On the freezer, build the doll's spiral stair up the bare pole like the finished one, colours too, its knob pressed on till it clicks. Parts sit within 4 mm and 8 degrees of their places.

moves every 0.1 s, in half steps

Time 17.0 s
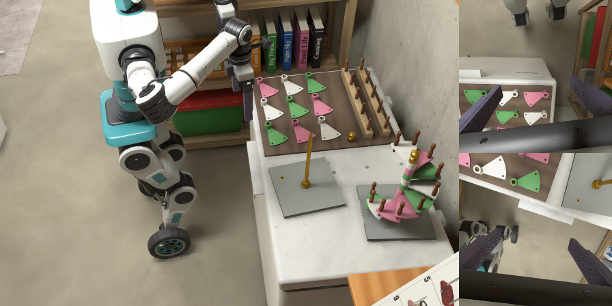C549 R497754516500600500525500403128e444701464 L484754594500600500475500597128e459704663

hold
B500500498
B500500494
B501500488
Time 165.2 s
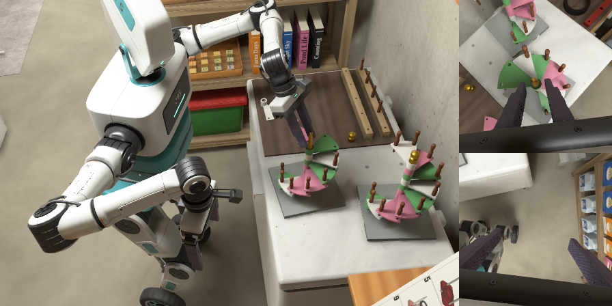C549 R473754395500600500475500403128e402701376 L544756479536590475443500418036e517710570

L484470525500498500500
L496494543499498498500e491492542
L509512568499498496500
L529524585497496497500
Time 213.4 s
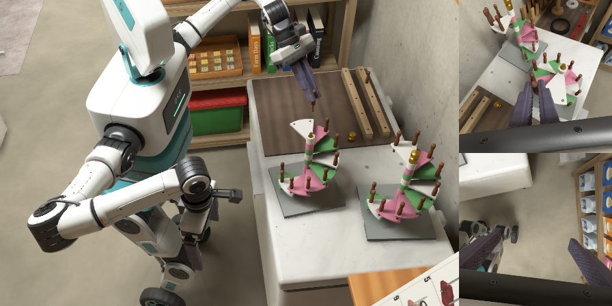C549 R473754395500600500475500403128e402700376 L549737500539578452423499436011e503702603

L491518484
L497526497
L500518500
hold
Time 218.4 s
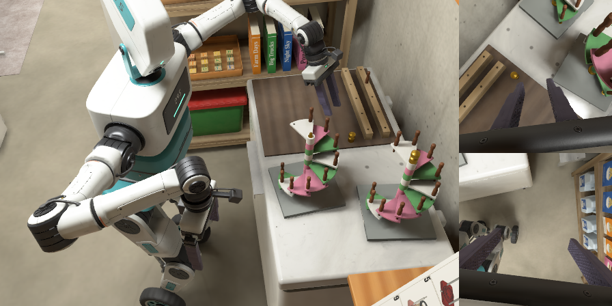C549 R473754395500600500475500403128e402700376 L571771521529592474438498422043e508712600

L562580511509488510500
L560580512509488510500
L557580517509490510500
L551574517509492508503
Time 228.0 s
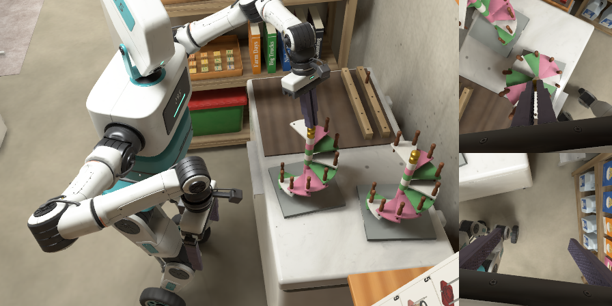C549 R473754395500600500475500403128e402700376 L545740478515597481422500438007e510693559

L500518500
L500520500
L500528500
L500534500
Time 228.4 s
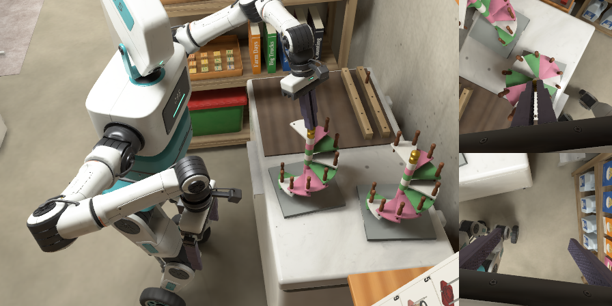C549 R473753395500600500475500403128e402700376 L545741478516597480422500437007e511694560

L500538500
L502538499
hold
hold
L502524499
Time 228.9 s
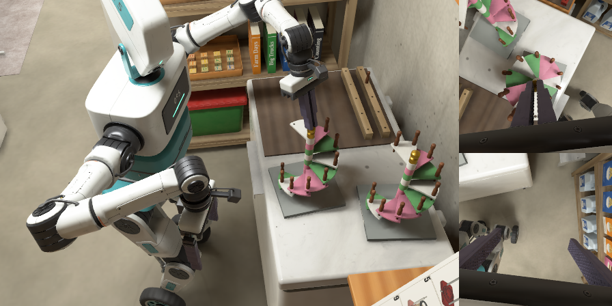C549 R472753395500600500475500403128e402700376 L545742478517596480422501437007e511694561

L502510499
L500496500
L500486500501500502528
L500484500
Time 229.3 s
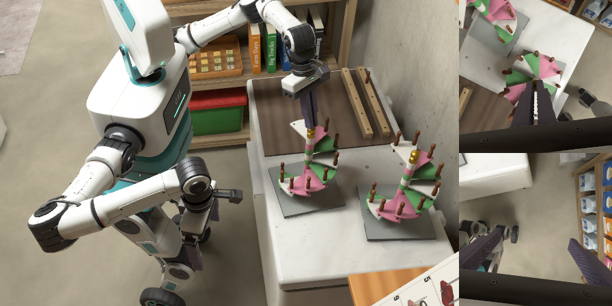C549 R473754395500600500475500403128e402700376 L545740478515597481422500437007e511694559

hold
hold
hold
hold
hold
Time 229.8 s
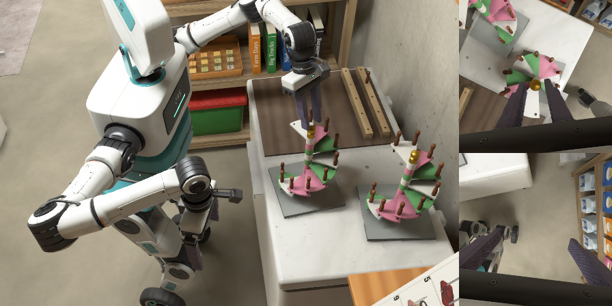C549 R473753395500600500475500403128e402700376 L545739478515597481422500437035e510693559

L501508498
L503518497
L501530498
L501536498e504508507
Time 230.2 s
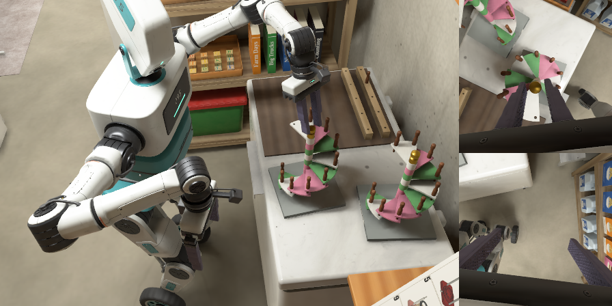C549 R473753395500600500475500403128e402700376 L546744477515597481422500438035e511695559

L502532499
L500524500
L500514500
hold
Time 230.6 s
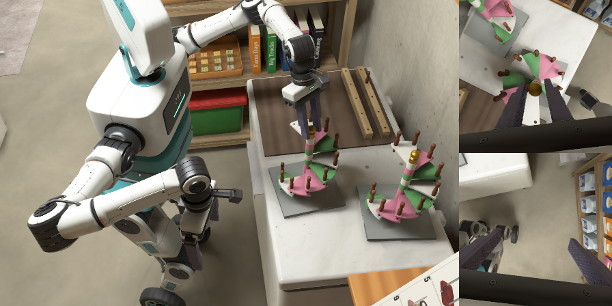C549 R473753395500600500475500403128e402700376 L546748477515597481422500437035e512696560

hold
L500500500500500500474
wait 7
L500496500
L500494500
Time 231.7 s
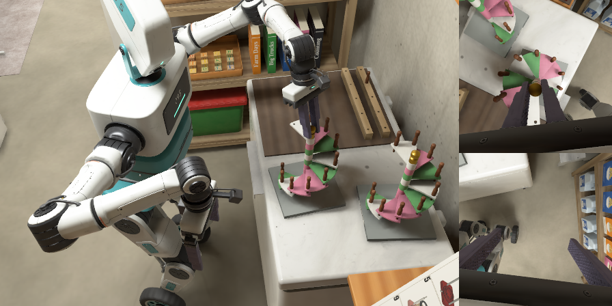C549 R473754395500600500475500403128e402700376 L546748477515597481422500437022e512696560

hold
hold
hold
L500500500
hold
hold
hold
L500500500500500500518
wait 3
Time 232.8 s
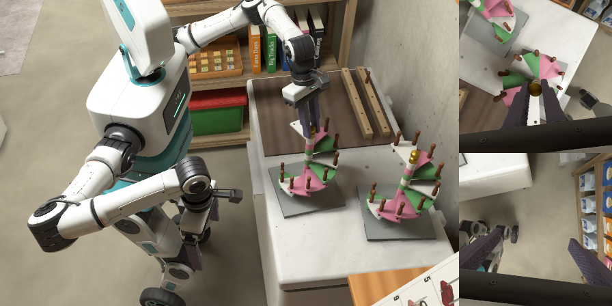C549 R473754395500600500475500403128e402700376 L546748477515597481422500437022e512696560

hold
hold
L498494501
L498476501
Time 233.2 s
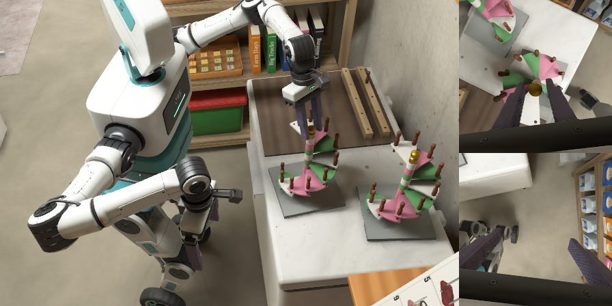C549 R473754395500600500475500403128e402700376 L546748477515597481422500437040e512696560

L496456501500500500503
L495440504
L498440507
L506460513499498498500
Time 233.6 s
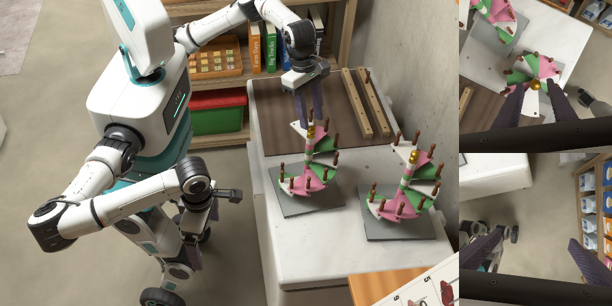C549 R473754395500600500475500403128e402700376 L545736478515597481422500437043e509692559

L520482526497494497500
L540500547494488493500
L556512565489482491500
L562520578488478489500
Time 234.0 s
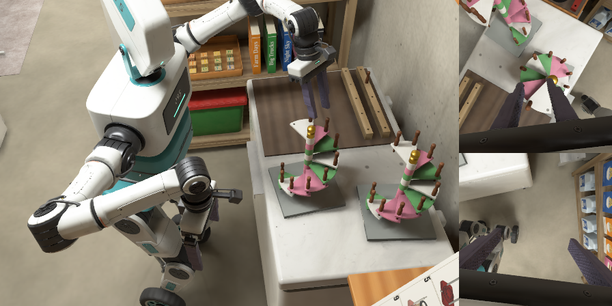C549 R473754395500600500475500403128e402700376 L553735487522595478428500431043e510692568

L562526584488478489500
L557528583491480490500
L555532584493482490500
L554534586493482490500e484524575
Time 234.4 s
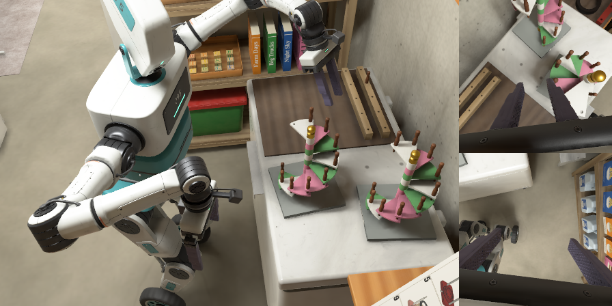C549 R473754395500600500475500403128e402700376 L566741506533591475439500421043e509698587

L552536587493482490497
L548538586493484490500
L546542587495484489500
L546540587495486491500
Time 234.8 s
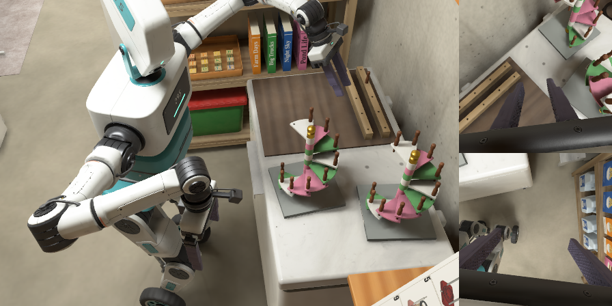C549 R473754395500600500475500403128e402700376 L577750525543587475450500413043e505705602

L544542587496488493496
L542544588498488492500
L542546588498488492500
L542544588498490492500e474526539
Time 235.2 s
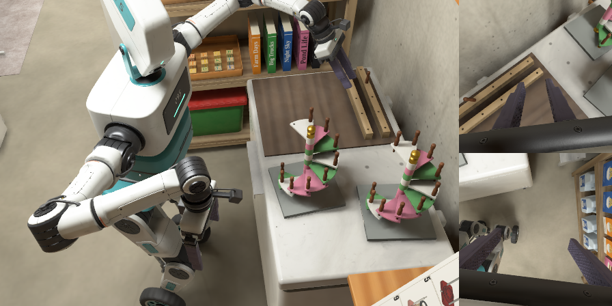C549 R473754395500600500475500403128e402700376 L587759544550583477458500409039e500714612

L540544588498492492500
L539544586498492494500
L539548586499492496500
L539546586499494496500
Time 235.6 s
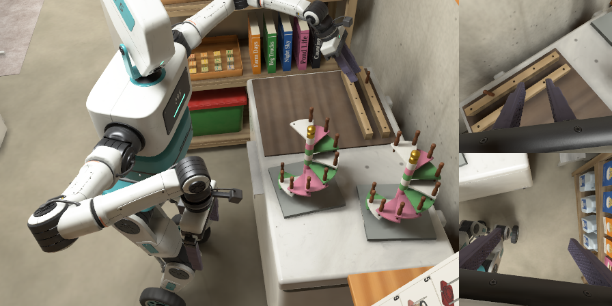C549 R473753395500600500475500403128e402700376 L596770563555581478463500407039e496719619

L539546586499496496497
L541544586499496496500
L543544583499496496500
L544542581
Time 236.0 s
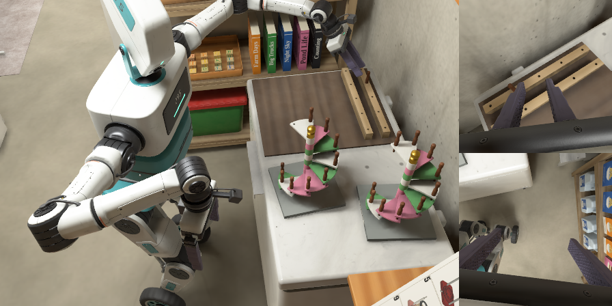C549 R473753395500600500475500403128e402700376 L605780582557579479466500406039e495725620

L539536572499498498500
L529524550e515508487
L519512530e511498488
L508506512e505496494
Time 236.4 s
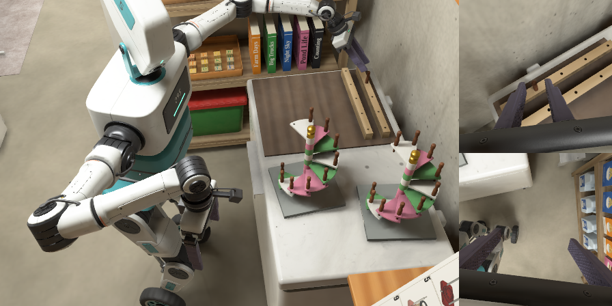C549 R473754395500600500475500403128e402700376 L611785593558579479466499406036e498727618

Le502502499
L500498500
hold
L504504499500500500495
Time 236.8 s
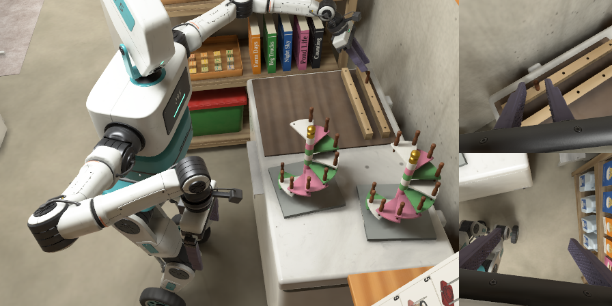C549 R473753395500600500475500403128e402700376 L611786594558579479467500406036e498727617

L511516495
L517530493500500500489
L519542493
L515548496
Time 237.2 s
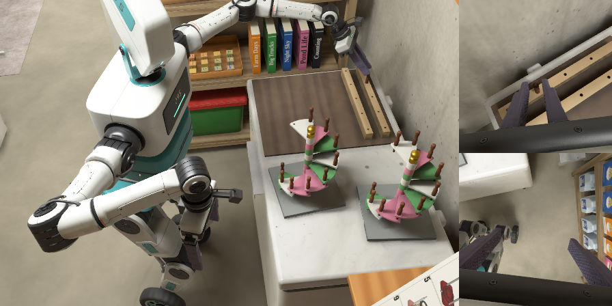C549 R473754395500600500475500403128e402700376 L615792593558579479467500406025e501730614

L510544497
L502532499
L500514500
L500502500
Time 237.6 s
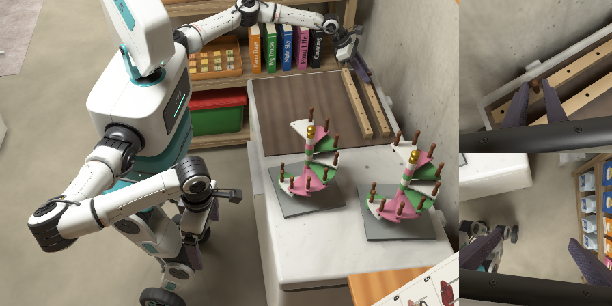C549 R473754395500600500475500403128e402700376 L616799592558579479466500406025e503733612

hold
L500500500500500500481
hold
hold
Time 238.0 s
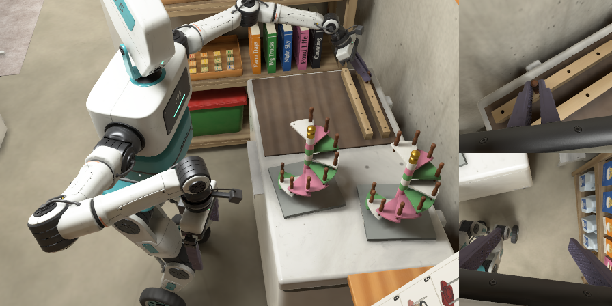C549 R473754395500600500475500403128e402700376 L616798592558579479467500406011e503733612

hold
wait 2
L500494500
L500480500
L500464500
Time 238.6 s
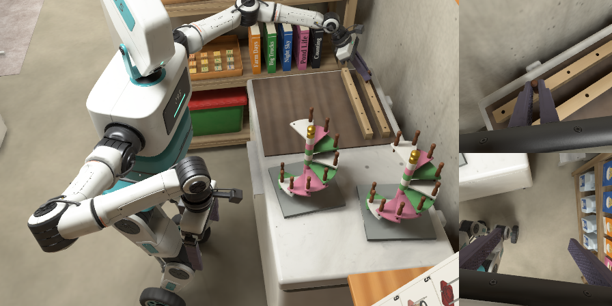C549 R473754395500600500475500403128e402700376 L616797592558579479467500406011e502732613

L500448500
L496446495
L490458486
L480468474
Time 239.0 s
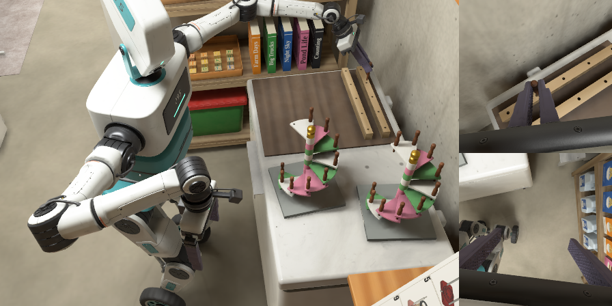C549 R473754395500600500475500403128e402700376 L615786591558579479467500406011e501728614

L463466452500502500500
L448460434500504500500
L441458425501506502500
L439458424501508502500
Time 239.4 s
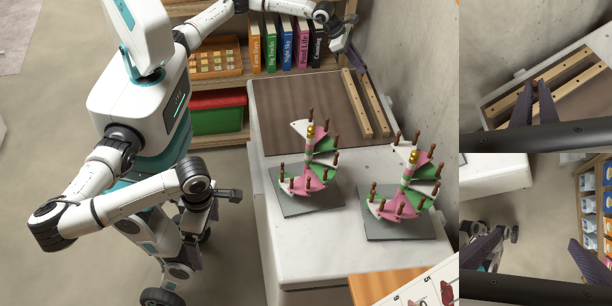C549 R473753395500600500475500403128e402700376 L605778578558579478465500406011e495724620

L437458425501510502500e481480514
L436456423498514501500e484480511
L434456423498516501500
L435458425499516502500
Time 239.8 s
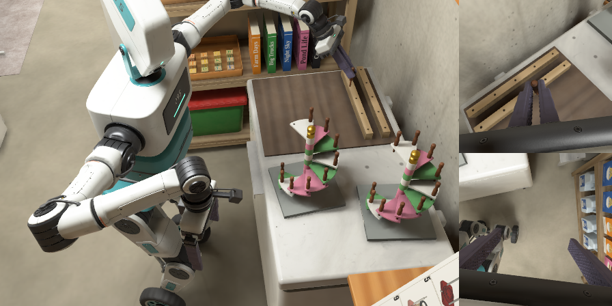C549 R473753395500600500475500403128e402700376 L590768562556578473456501410011e491720623

L435458425501518502500
L434454423500522500500
L432454424498524501500
L433456426499524502500
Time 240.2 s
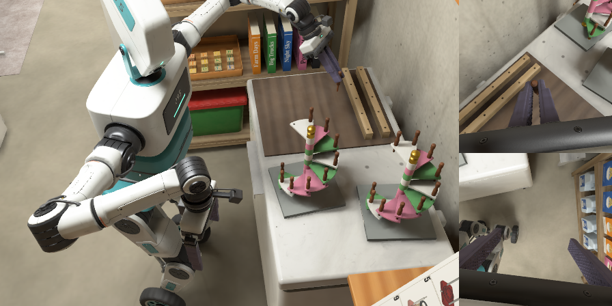C549 R473754395500600500475500403128e402700376 L576758545551579465443501418011e490718623

L434456423501526502500e505476490
L434456421500528500500
L434456421498530501500
L434458421498532501500
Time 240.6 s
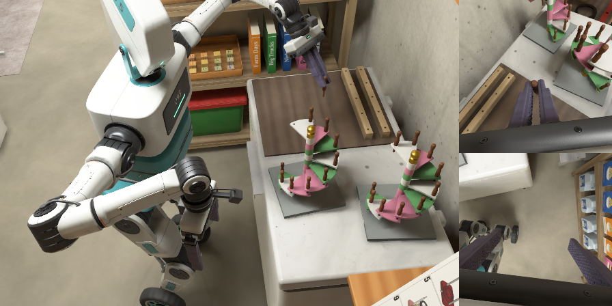C549 R473754395500600500475500403128e402700376 L561749529543579456428500431011e492713620

L434460421498532501500
L435462419498532501500
L436466416498532501500e523470464
L440470415498528501500
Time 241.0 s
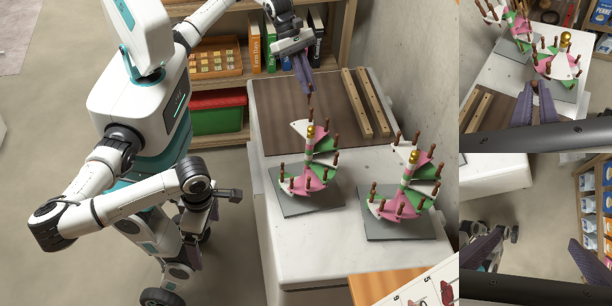C549 R473753395500600500475500403128e402700376 L547740511531578446413500450011e497708614

L443474419498526501500
L452484428498520501500
L470498453498512501500
L485512475498506501500
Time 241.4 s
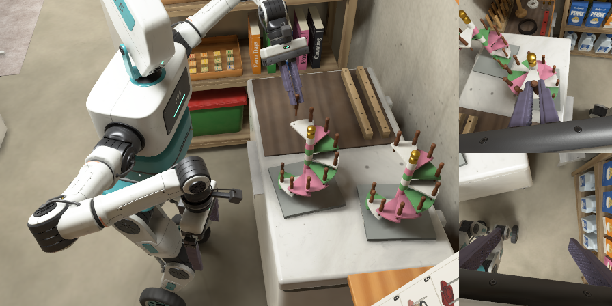C549 R473754395500600500475500403128e402700376 L536737496522578442407500463011e502704605

L493522491498504499500
L499524498
L502514501
hold
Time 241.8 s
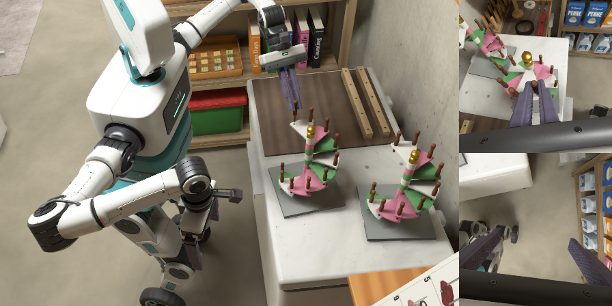C549 R473754395500600500475500403128e402700376 L536741495522577440406500465011e502706606

hold
L500500500500500500506
L500504500
L498510501
L498512501
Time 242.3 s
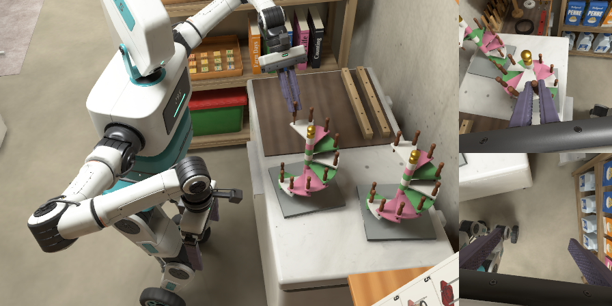C549 R473754395500600500475500403128e402700376 L535742495522577440406500465012e502706606

L500510500
L500510500
L500512500
L500512500
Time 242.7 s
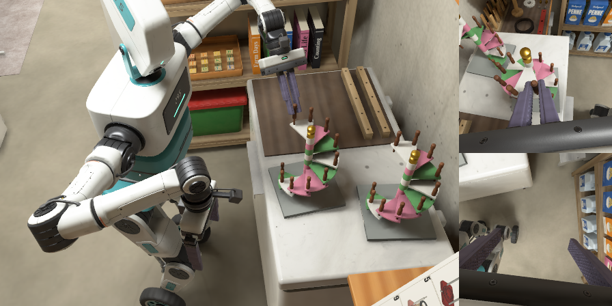C549 R473754395500600500475500403128e402700376 L536745495522577440406500465012e502707607

L500512500
L500512500
L500510500
L500510500e498496501
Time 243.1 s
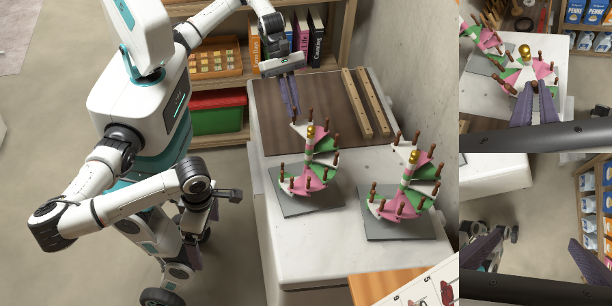C549 R473754395500600500475500403128e402700376 L535747495522577440406500465012e503708607

L502512499
L502512499
L500512500
L500510500
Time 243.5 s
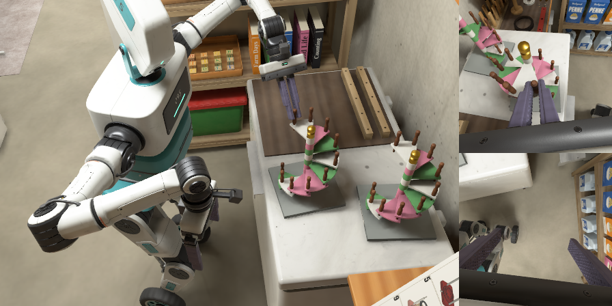C549 R473754395500600500475500403128e402700376 L536750495522577440406500465012e502708607

L500510500
L500508500
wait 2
L500502500500500500510
L500502500500500500503
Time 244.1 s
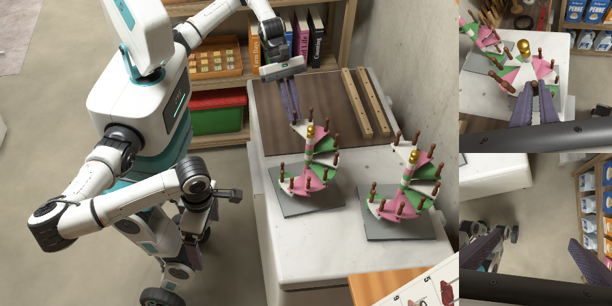C549 R473754395500600500475500403128e402700376 L536751495522577440406500465012e503709607

hold
L500500500
hold
hold
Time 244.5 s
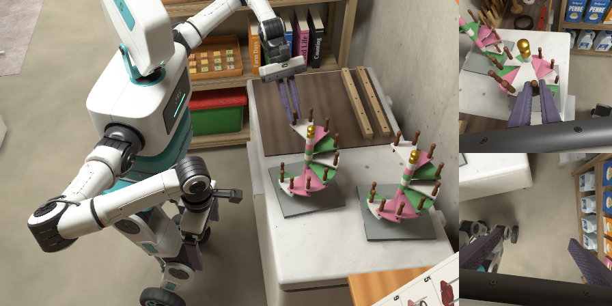C549 R473754395500600500475500403128e402700376 L536751495522577440406500465015e503709607

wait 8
L500500500500500500510
hold
hold
hold
hold
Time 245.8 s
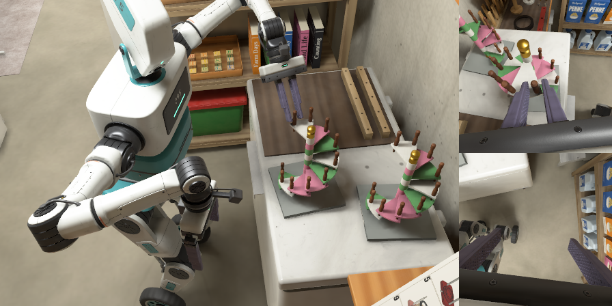C549 R473754395500600500475500403128e402700376 L536751495522577440406500465025e503709607

hold
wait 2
L499484504
L496466509500500500504
L495448512
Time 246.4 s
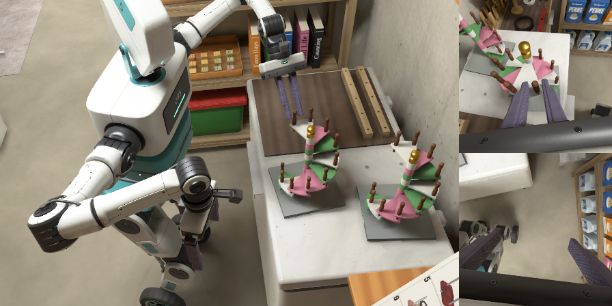C549 R473754395500600500475500403128e402700376 L535748496522577440406500465025e502708608

L494438514500500500514
L493430519
L492424523500500500516
L488416531502500501500e481470506
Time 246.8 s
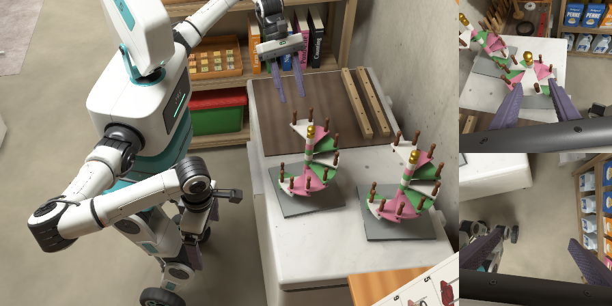C549 R473754395500600500475500403128e402700376 L534733500522577440406500465054e499704609

L484414538502500501506
L487430533504500501500
L492456523
L496480509
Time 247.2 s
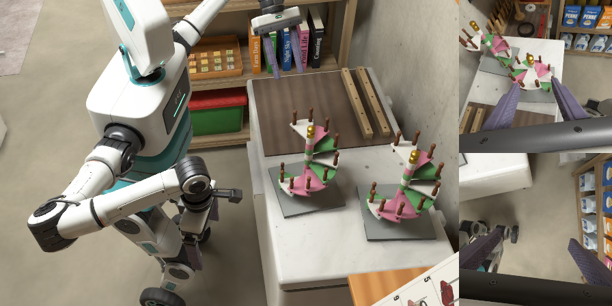C549 R473753395500600500475500403128e402700376 L531718507522579442406500465060e496699609

L499496502
hold
hold
hold
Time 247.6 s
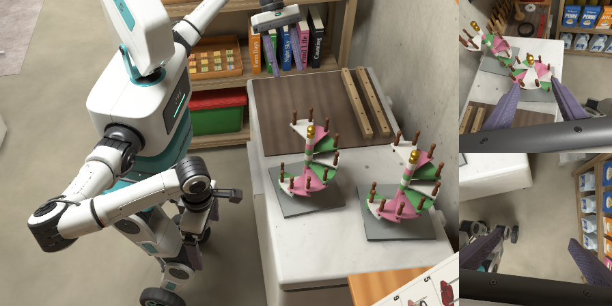C549 R473754395500600500475500403128e402700376 L531717507522579442406500465060e496699609

hold
hold
hold
hold
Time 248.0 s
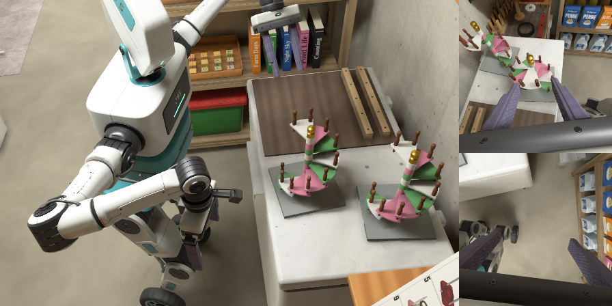C549 R473754395500600500475500403128e402700376 L531717507522579442406500465060e496699609

done
